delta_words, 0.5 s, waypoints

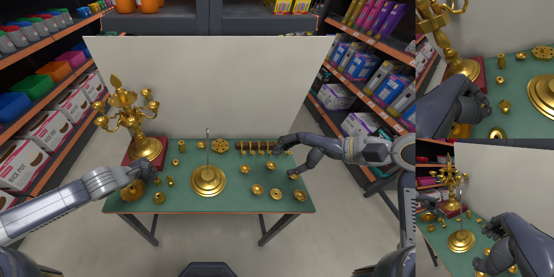R 212 382 270, -53 85 -6, -39 -18 90, 49, tips 15 15 124, 21 79 126, 4 79 125, -12 80 122, -27 82 109. L -203 567 331, 37 92 7, 23 -1 -97, 0, tips 15 -40 125, 16 -57 126, 6 -44 75, -10 -40 66, -21 -39 60. Base. Head 0 47. Camera 673, 0 73 68, 100 0 0

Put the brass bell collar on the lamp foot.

R right 0 open 1t500499500i500500499m500500500r500500500l500500500 L right 1 down 42 near 46 tipaway 3 ccw 16 tipright 5 open 48t500538500i499466500m500500500r500500500l500500500
